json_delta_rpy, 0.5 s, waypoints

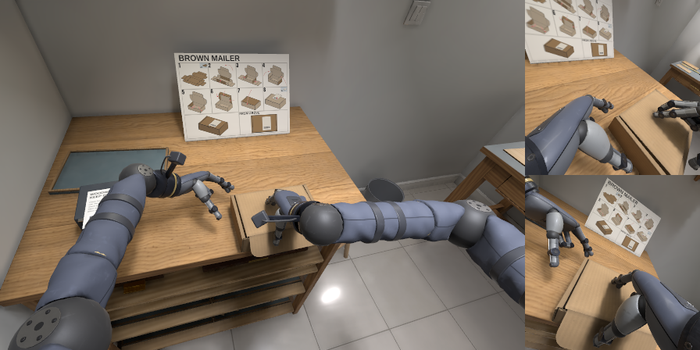R 567 20 907, 16 10 -98, 97 -18 14, 96, tips 15 -9 124, 24 103 125, 7 102 126, -10 40 66, -21 39 60. L 662 132 899, -42 -67 -61, -89 43 15, 96, tips 15 10 124, 24 -103 125, 6 -103 125, -10 -40 66, -21 -39 60. Base. Camera 229 212 1437, 66 -28 -70, -29 -95 11

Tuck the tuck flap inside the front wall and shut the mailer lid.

{"right": {"position": {"x": -1.0, "y": -1.6, "z": -6.9}, "rotation": {"roll": -0.8, "pitch": -2.8, "yaw": -0.7}, "grip": 0.99, "thumb": {"thumb_x": 0.1, "thumb_y": 0.0, "thumb_z": 0.4}, "index": {"index_x": -0.1, "index_y": -0.5, "index_z": 0.1}, "middle": {"middle_x": -1.8, "middle_y": -1.7, "middle_z": 0.1}, "ring": {"ring_x": 0.0, "ring_y": 0.0, "ring_z": 0.1}, "little": {"little_x": 0.5, "little_y": 0.1, "little_z": -0.6}}, "left": {"position": {"x": -4.7, "y": -26.0, "z": -11.8}, "rotation": {"roll": 2.2, "pitch": -0.8, "yaw": -2.9}, "thumb": {"thumb_x": -0.1, "thumb_y": 0.2, "thumb_z": 0.4}, "index": {"index_x": -0.1, "index_y": 0.2, "index_z": 0.3}, "middle": {"middle_x": 0.0, "middle_y": -0.2, "middle_z": 0.0}, "ring": {"ring_x": 0.0, "ring_y": 0.0, "ring_z": -0.6}, "little": {"little_x": -0.2, "little_y": 0.0, "little_z": -0.1}}, "base": {"forward": 0.2, "left": 0.0, "turn_left": 0.0}}
